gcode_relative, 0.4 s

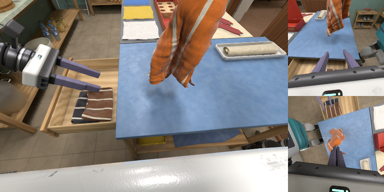R 414 -160 1203, 3 8 -100, 91 -41 0, 2. L 424 134 941, 6 -79 -60, -99 -15 9, 61. Base. Head -5 56. Camera 141 -6 1249, 56 -5 -83, -9 -100 0

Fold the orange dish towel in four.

T1 G91 G1 X-8.3 Y5.4 Z6.1 A-0.5 B-0.6 C10.4 S0.0
T2 G91 G1 X-8.0 Y-2.4 Z0.5 A-2.7 B-2.6 C-3.8 S64.4
